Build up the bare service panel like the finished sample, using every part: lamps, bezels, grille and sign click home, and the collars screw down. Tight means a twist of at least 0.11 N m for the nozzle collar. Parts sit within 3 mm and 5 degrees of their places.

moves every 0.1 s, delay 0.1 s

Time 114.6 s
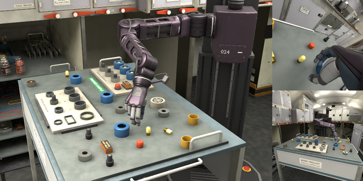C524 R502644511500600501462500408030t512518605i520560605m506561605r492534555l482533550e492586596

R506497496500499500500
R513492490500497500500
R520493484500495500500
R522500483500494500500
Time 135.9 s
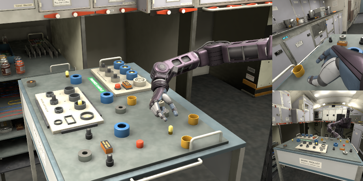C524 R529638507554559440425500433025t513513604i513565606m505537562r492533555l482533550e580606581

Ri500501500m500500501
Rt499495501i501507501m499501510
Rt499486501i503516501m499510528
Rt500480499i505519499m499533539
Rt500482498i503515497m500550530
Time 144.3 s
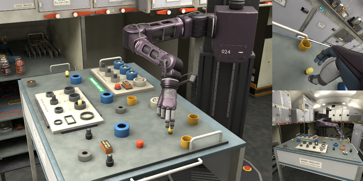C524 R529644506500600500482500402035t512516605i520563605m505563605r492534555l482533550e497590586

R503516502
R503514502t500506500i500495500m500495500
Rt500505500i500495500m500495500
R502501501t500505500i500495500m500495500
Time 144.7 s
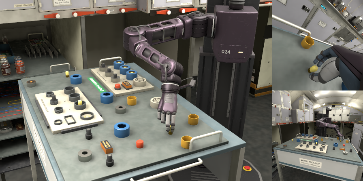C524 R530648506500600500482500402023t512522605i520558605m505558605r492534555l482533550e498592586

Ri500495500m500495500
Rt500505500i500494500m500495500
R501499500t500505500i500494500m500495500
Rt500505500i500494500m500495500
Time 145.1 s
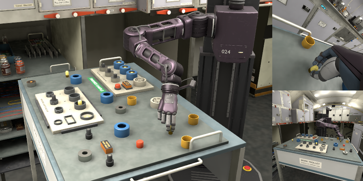C524 R530649507500600500482500402011t512527605i520551606m505551605r492534555l482533550e498592586

Rt500503499i500498499m500499499
Rt501508497i499497498m500498498r500500499l500500499
R500498501t501513496i499496498m500496498r500500497l500500498
R497492503500502500500t502513495i499494498m500495498l501500498
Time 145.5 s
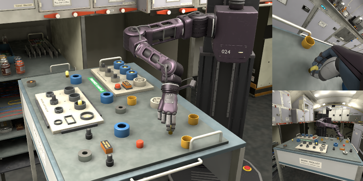C524 R530649506500600500482500402009t512529605i520550605m505550605r492534555l482533550e498592586

R490485507500505500500i499493498m500494498l501500498
R478483515500508500500r500500498l501500498
R466485523500511500500r500500498
R457487529500512500500r500500498l500500498
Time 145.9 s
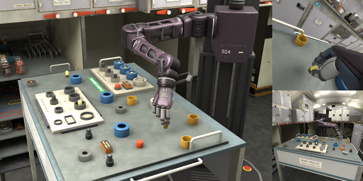C524 R524644510500600500475500403008t513530604i520549605m505550605r492534552l483533547e496590589

R453489532500513500500
R451491533500513500500r500500498l500500498
R450492533500513500500
R450493533501512500500
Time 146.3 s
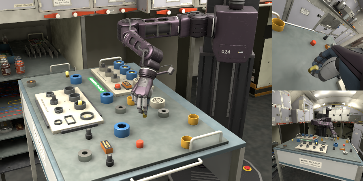C524 R505640523500600500458500409008t513530604i520549605m505550605r492534550l482533545e491588605

R451494532501512500500r500501498l500501499
R451494532500512501500
R450495532500512501500
R451495532500512501500
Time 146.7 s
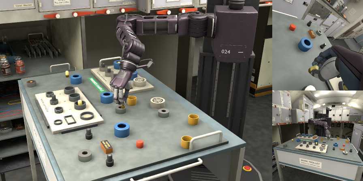C524 R485637536500600500444500417008t513530604i520549605m505550605r492534548l482534544e489586621

R451496532500512500500
R451497532500512500500
R450497533501513500500
R450498533500513501500t501511497m499494497r499501499l500501499
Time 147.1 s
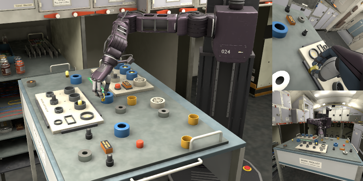C524 R465636549501600500431500428008t513530604i520549605m505550605r492534548l482534544e490585632

R451499532500513501500
R453500531500513501500
R456501528500513500500
R464505523500511500500
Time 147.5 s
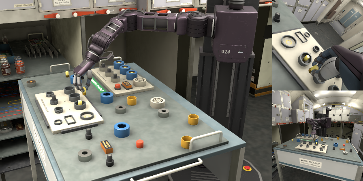C524 R445636561500600500419500442007t513529604i520549605m505550605r491535547l482535543e491584637

R474508517501510501500
R486506510501506501500
hold
hold
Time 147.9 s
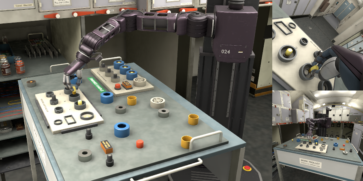C524 R435638567500600500413500451007t513529604i520549605m505550605r491535547l482535543e491584636

hold
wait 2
R501499498
hold
hold
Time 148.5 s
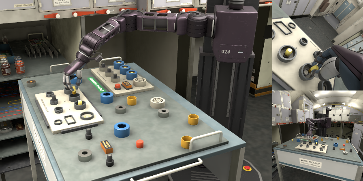C524 R436638567500600500413500451007t513529604i520549605m505550605r491535547l482535543e491584636

hold
R502506500498500501500
R503511500497500502500
R503512500
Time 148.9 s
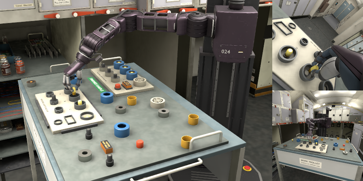C524 R436640567499600499413499451007t513529604i520549605m505550605r491535547l482535543e491584636

R502509500
R501507500
R501506500
R501505500
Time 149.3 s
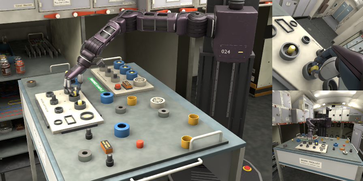C524 R436643567498600498413497451007t513529604i520549605m505550605r491535547l482535543e491584637

R501503500
hold
hold
Rt501506498i499496499m500497499
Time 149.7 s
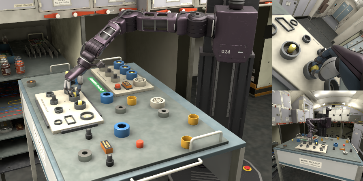C524 R436645567498600498413497451007t513529604i520549605m505550605r491535547l482535543e491584636

Rt500499500i500499500m500499500
Rt500498500i500502500m500502500
R501499499t500496500i500504500m500504500
R502493499t500492500i500510500m500509500r500500501l500500501
R500486499t500491500m500509500r500499505l501498503
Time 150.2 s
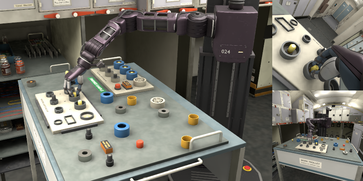C524 R436645567498600498413498451012t512527604i521551606m505552605r491535547l482535543e491584636

R492486495501500499500t500492500i500505500m501504500r500499504l500499503
R485493491502500498500t500498500l501498503
R488504491i499500500r500500502l500499504
R495511495501500500500
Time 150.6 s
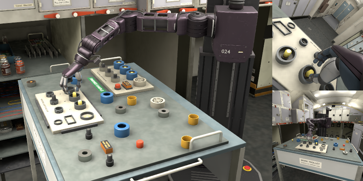C524 R433640565500600499413499451028t512519604i521559606m505559605r491534551l482534546e490585633

R499514499r500500502
R498518501t501502500r500500502l501500501
R498519500l501500501
Rt502503501r500500502
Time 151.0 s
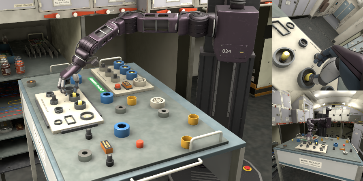C524 R432642564500600499413500451028t511518604i520559606m506559605r491534553l482533549e490585630

R498509499
R498500501
R496492505t503502501
R496487509
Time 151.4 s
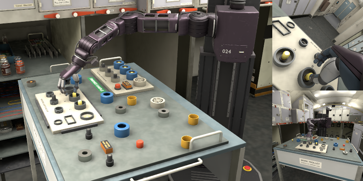C524 R432641565501600500413501451028t512518605i520559606m506559605r491534555l482533550e490585630

R498487508t501504500
R501493504t499500500
hold
hold
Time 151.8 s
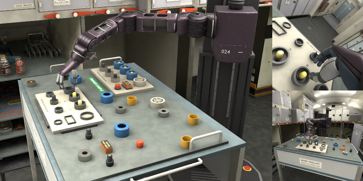C524 R430638567500600500413500451025t514521605i520559606m506559605r491534555l482533550e490584633

R511495496500495500500t499494500i500504500m500505501
R523491492500490500500t500486500i500513500m500513501
R537490488500486500500m500512500
R545493485500485500500
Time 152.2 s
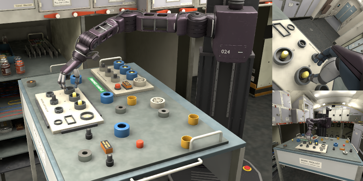C524 R434636566500600500416500445036t513515605i520564606m506564606r491534555l482533550e490584635

R551496483500485500500
R553498482500484500500
R554500481500484499500e500502504
R555500481500484499500e500504500
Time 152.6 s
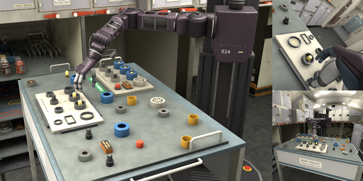C524 R452634559499600500429499429052t513507605i520572606m506571605r491534555l482533550e492582640

R555500481500485499500
R554501482500485500500
R553502482500485500500
R554502481500485499500
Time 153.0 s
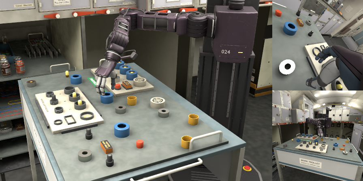C524 R474635552500600500445500416053t513507605i520572606m506571605r491534555l482533550e491583639

R554502481500485499500
R553503481500486500500
R553503482500486500500
R554503481500485500500
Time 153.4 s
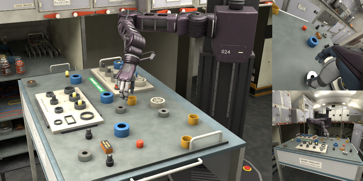C524 R495636545500600500463500407053t513507605i520572606m506571605r491534555l482533550e490584633

R554504481500485499500
R554504482500485499500
R554505482500485500500
R553505482500485500500e503507460
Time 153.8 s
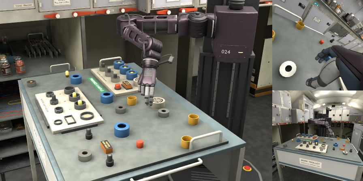C524 R516637537500600500483500401053t513507605i520572606m506571605r491534555l482533550e489587621

R553506482500485500500e505506459
R552506482500485500500e507507459
R550508483500485500500e510509459
R546509485500485500500e511509463
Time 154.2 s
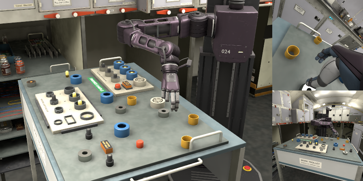C524 R536640530500600500504500400053t513507605i520572606m506571605r491534555l482533550e491590604

R537510488500486500500
R528511492500488499500
R515508496
R506503499
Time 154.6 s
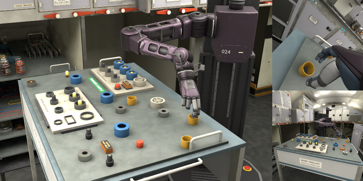C524 R552644525500600500523500403053t513507605i520572606m506571605r491534555l482533550e495594592

hold
R501499500
hold
R501504501500499501500t500503500i500496500m500495500
R501512503
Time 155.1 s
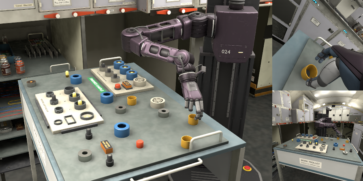C524 R553645525500600500524500403052t513507605i520572606m506571605r491534555l482533550e496594591

R501514504t500503500m500495500
Rt500503500i500495500m500495500
R501502501t500503500m500495500
Rt500503500i500495500m500495500
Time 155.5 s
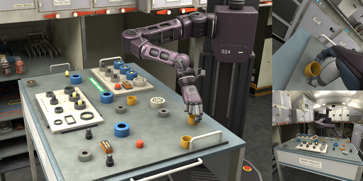C524 R553649526500600500525500403042t513510605i520566606m506564605r491534555l482533550e496596591

Rt499504500i500494500m500495500
Rt499504500i500494500m500495500
Rt500505500i500494500m500495500
Rt500501500i500494500m499500500
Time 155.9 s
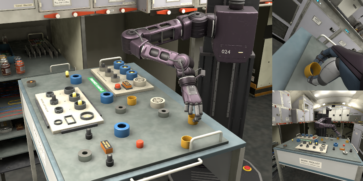C524 R553649526500600500525500403034t512513605i520559606m506559606r491534555l482533550e496596591

Rt500503499i500498499m500499499
Rt501509499i500497499m500496499r500500499l500500499
R499496501500502500500t501512498i500496499m500495499r500500497l500500498
R495489502500505500500l501500498
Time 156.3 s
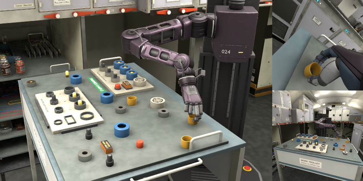C524 R553649526500600500525500403032t512514605i520558606m505559605r491534555l482533549e496596591

R486484506499509500500i499494498m500495498l501500498
R473483510499514500500m500494498r500500498l501500498
R461486514500517500500r500500498
R454488517501519500500
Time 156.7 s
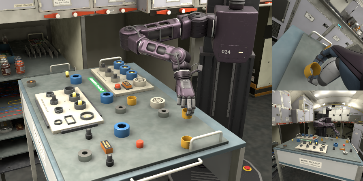C524 R545643528500600499511499401031t513514605i520557605m505558605r491534552l483533547e493594596

R451490518500519500500i499495500r500500498l500500498
R450491518500519500500
R449491518500519501500
R449492518500518501500r500501498l500501499
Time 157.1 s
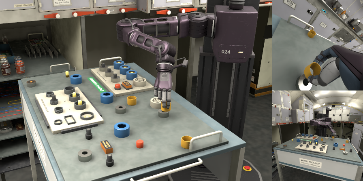C524 R525639535501600500485500401031t513514605i520558606m505558605r492534550l482533545e490590612

R448493519500518500500
R449493518500518500500
R449493518500518500500
R449494518500518501500
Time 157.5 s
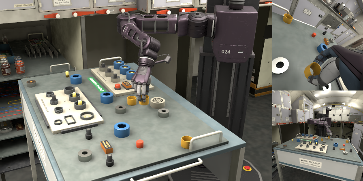C524 R504636543500600499461500408031t513514605i520558606m505558605r492535548l482534544e489586626

R449495518501518501500
R449495518501518501500t501511498i500495498r500501499l500501499e503498518
R448495518500519500500e502499516
R448495518500519500500e502500513
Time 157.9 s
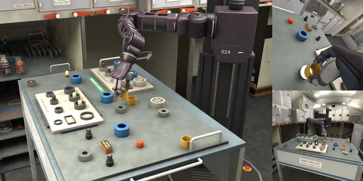C524 R484634550500600500439500421031t513514604i520557606m505558605r492535548l482534543e491583635

R448495518500518501500
R449497518500518501500t501512498
R449498518500519501500t501513498i499494499m499494498
R449498518500519501500t501514498i499493499m499493498
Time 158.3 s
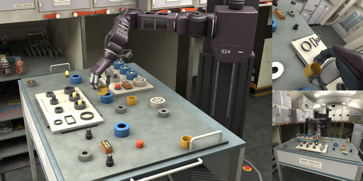C524 R463633557500600500421500439031t513514604i521557605m505558605r492536547l482535543e491583639

R451499517500519501500
R453501516500519500500
R460503514500518500500
R469506511501516501500
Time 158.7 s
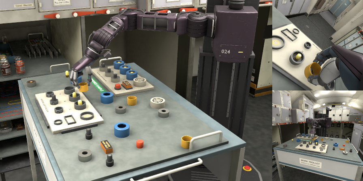C524 R443633564501600499408500461031t513514605i520557606m505558605r492536547l482535543e491583637

R480506507501512501500
R491504503500506501500
Rt501510499i499495499m500495499
hold
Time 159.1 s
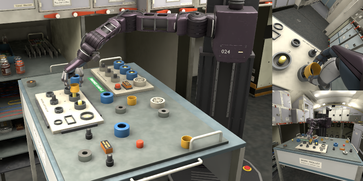C524 R435635567500600500403500474031t513514605i520557606m505558605r492536547l482535543e490584633

hold
R501501498501500501500
R500503498502500502500
R500508498
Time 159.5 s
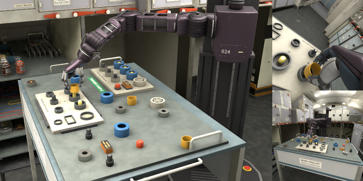C524 R435636567499600500403499474031t513514605i520557606m505558606r492536547l482535543e490584633

R500512499
R501511499
R501508499
R501509500
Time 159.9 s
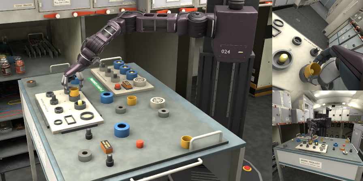C524 R435640566498600501403499474031t513514605i520557606m505558606r492536547l482535543e490585632

R501513500
R501510500
hold
hold
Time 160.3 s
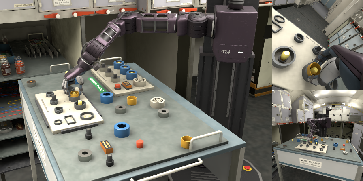C524 R435644566498600501403499474031t513514605i520557606m505558606r492536547l482535543e490585631

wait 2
Rt500505499i499497499m500497499
Rt499500500i500500501m500499500
Rt500498500i500502500m500502500
R502497499t500496500i500504500m500505500
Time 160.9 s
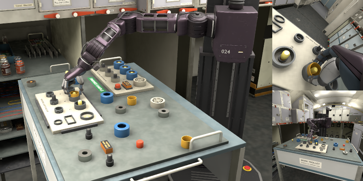C524 R435644566498600501403499474033t513513605i520558606m505558606r492536547l482535543e490585631

R506489499500498500500t500491500i500514499m500513500r500500501l500500501
R513482497500495500500t500487499i500518499m500518499r500498503l500499503
R528482493500490500500t500492499m500513499r500499505
R542486489500486500500t500497500i500506500r500499503l501499504
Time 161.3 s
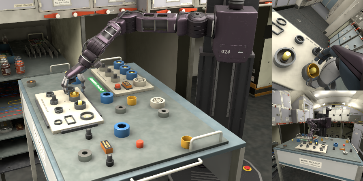C524 R437640566498600501404499471054t512504605i520571606m505571606r492535549l482534544e490584633

R551490487500485500500l501499503e502498514
R555493486500484499500r500500502l500499503e502501511
R556496485500484499500t500501500
R556497485500484499500
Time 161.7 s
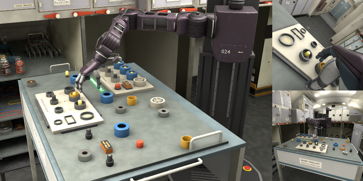C524 R455636561498600501412498453063t512501605i520577606m505577605r492534552l482533548e491583638

R556498485500485499500r500500502
R556498484500485499500l501500501
R557499484500485499500
R556500485500485499500r500500501
